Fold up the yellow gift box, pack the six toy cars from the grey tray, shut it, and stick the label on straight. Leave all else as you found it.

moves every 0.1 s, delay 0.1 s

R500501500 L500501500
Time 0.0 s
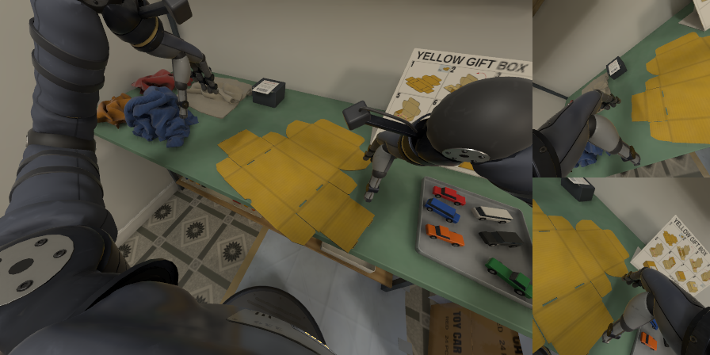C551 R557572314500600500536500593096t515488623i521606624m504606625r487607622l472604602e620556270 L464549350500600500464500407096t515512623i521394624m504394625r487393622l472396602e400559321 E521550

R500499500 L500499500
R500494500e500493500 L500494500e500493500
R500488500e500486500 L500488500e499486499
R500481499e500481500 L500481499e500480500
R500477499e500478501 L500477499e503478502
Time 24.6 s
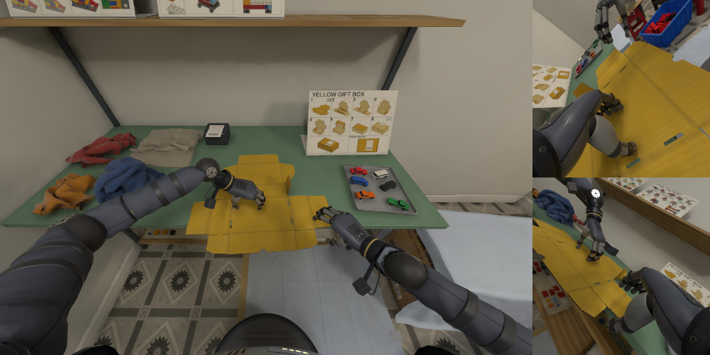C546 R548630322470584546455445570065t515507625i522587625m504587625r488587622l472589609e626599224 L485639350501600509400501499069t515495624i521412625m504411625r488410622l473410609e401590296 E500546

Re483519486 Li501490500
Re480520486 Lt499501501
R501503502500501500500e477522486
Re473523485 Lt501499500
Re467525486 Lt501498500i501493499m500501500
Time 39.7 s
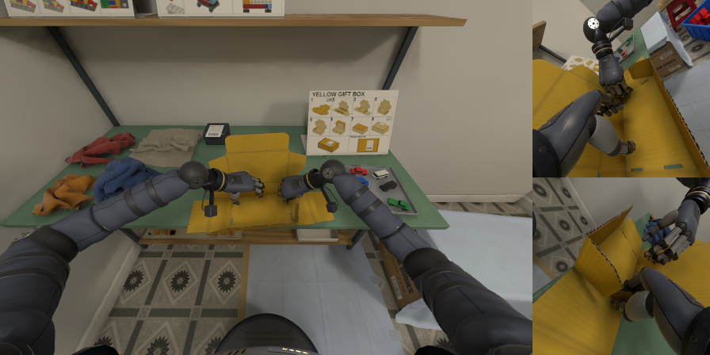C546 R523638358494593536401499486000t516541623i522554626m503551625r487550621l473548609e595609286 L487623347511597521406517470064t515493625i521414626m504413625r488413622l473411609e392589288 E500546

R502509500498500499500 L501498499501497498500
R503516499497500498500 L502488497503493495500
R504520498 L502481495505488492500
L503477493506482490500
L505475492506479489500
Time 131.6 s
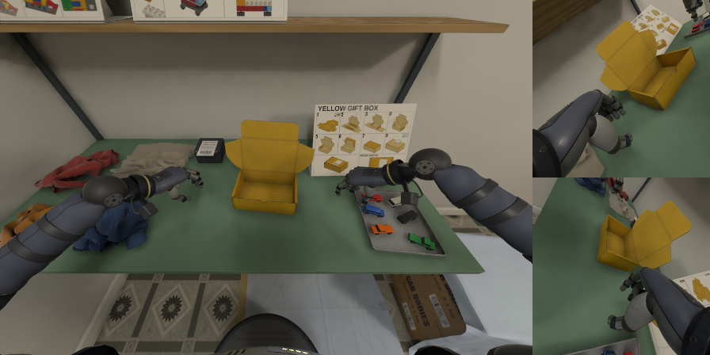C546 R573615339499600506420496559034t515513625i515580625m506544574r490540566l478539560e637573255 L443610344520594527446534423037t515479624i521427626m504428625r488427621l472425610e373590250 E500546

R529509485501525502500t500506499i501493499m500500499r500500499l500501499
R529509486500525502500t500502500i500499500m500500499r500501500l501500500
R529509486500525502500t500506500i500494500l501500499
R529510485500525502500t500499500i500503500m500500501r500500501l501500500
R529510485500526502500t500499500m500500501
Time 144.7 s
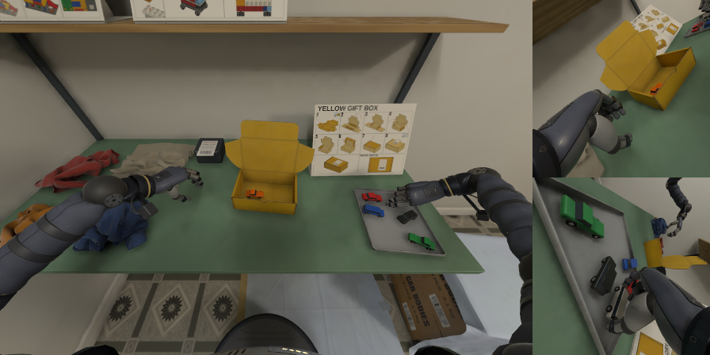C546 R629638354485587548405500470046t515505624i515588625m506544574r490541566l479539560e627582273 L443610344519594527446534423037t515479624i521427626m504428625r488427621l472425610e373590250 E500546

Rt500505500i500494500m500500499r500500499l500500499
Rt500510500i501490500m500500497r500500497l500500497
Rt500512500i501488500
R500497500t500513500i501487500m500500497r500500497
R499478500t501513500i501487500m500500497r500500497l501501498
R496459500m500500497l501501498
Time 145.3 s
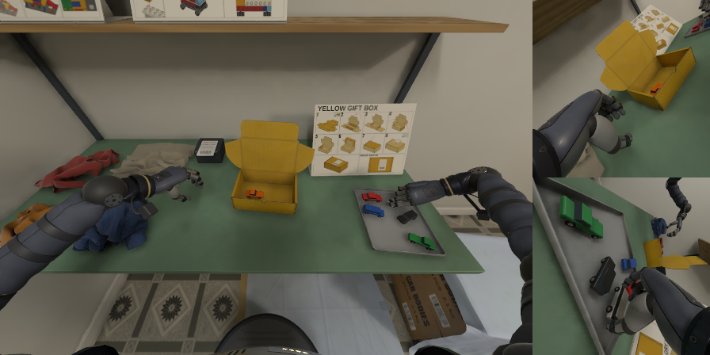C546 R628635354485587548405500470046t515505624i515587625m506544570r490540562l479540556e628581272 L443610344519594527446534423037t515479624i521427626m504428625r488427621l472425610e373590250 E500546

R482457500500502500500m500500497r500500497l501501498e514482484
R465466500500505500500m500500497r500500497l500500498
R452480500500507500500
R446491499500508501500m500500497r500501497l500500498
R443496499500509501500
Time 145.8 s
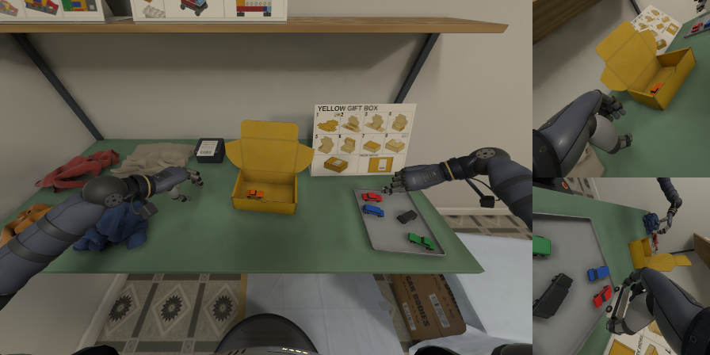C546 R613619355490587549403501478046t515505624i515587625m507544566r490540559l479540553e633575264 L443610344519594527446534423037t515479624i521427626m504428625r488427621l472425610e373590250 E500546

R443496499500509501500
R444496500500508501500m500501498r499501499l500501499
R444496500500508501500
R443496500501508501500e497502508
R444496500501508501500r500501499l500501499
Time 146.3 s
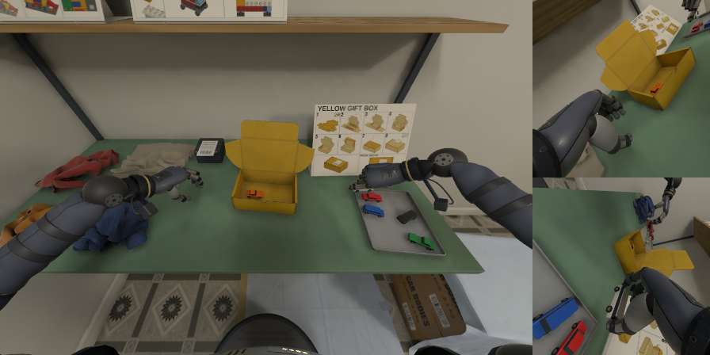C546 R583616354497587549400500494046t515505624i515587625m507545563r490542557l478541552e634575261 L443610344519594527446534423037t515479624i521427626m504428625r488427621l472425610e373590250 E500546

R444496500500508500500
R443496500500508500500
R444496501500508501500
R445497503500507501500
R445499506
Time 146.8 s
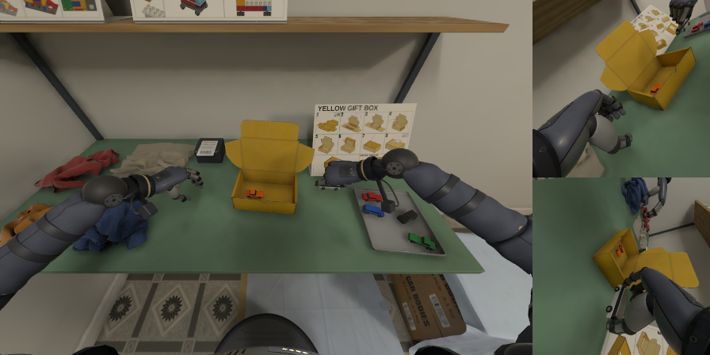C546 R553614355504587549400500508046t515505624i515587625m507545563r490543556l478542551e629580271 L443610344519594527446534423037t515479624i521427626m504428625r488427621l472425610e373590250 E500546

R445502509500502500500
R446503512
R447503513
R447503514
R447503514
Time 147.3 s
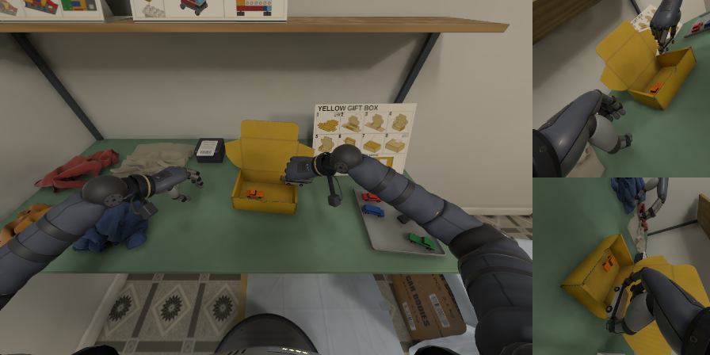C546 R524614360506587549401500511046t515505624i515587625m507545563r490543556l478542551e611589290 L443610344519594527446534423037t515479624i521427626m504428625r488427621l472425610e373590250 E500546

R447504513
R447504513
R446503513
R450503512
R469502508
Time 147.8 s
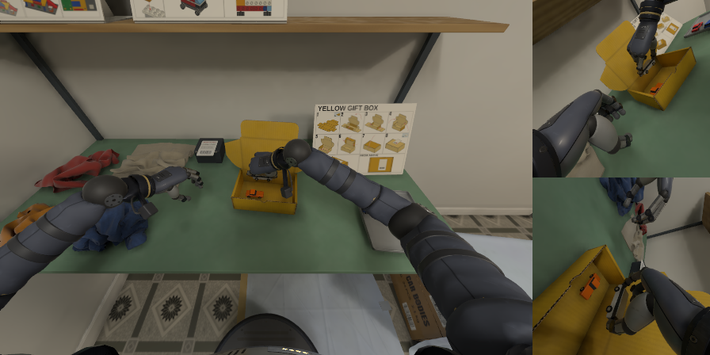C546 R496616368506587549401500511046t515505624i515587625m507545563r490543556l478542551e586592304 L443610344519594527446534423037t515479624i521427626m504428625r488427621l472425610e373590250 E500546

hold
R501501500
hold
hold
hold
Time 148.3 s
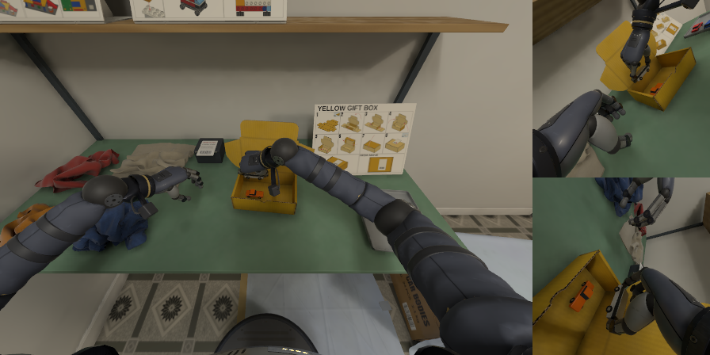C546 R490616369506587549401500511046t515505624i515587625m507545563r490543556l478542551e578591307 L443610344519594527446534423037t515479624i521427626m504428625r488427621l472425610e373590250 E500546

R501517505
R502533511
R502539512
R501535509
R500529504
